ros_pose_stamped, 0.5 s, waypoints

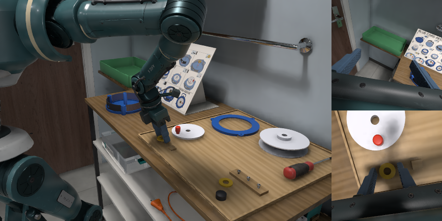R 252 -416 28, 24 -19 -95, -67 -74 -2, 46. L 450 265 417, 87 -31 -38, -34 -94 -1, 110. Base. Camera -541 -697 459, 88 30 -38, 32 -95 0
right_pose: {position: {x: 0.2523, y: -0.4163, z: 0.0278}, orientation: {x: 0.921, y: -0.357, z: 0.148, w: 0.047}}
right_gripper: {position: 0.0460}
left_pose: {position: {x: 0.4504, y: 0.2650, z: 0.4174}, orientation: {x: 0.816, y: -0.149, z: 0.551, w: 0.093}}
left_gripper: {position: 0.1100}
base: {forward: 0.0000, left: 0.0000, turn_left: 0.000}

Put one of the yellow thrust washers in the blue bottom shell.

right_pose: {position: {x: 0.2524, y: -0.4166, z: 0.0279}, orientation: {x: 0.921, y: -0.356, z: 0.148, w: 0.047}}
right_gripper: {position: 0.0000}
left_pose: {position: {x: 0.4505, y: 0.2649, z: 0.4174}, orientation: {x: 0.816, y: -0.149, z: 0.551, w: 0.093}}
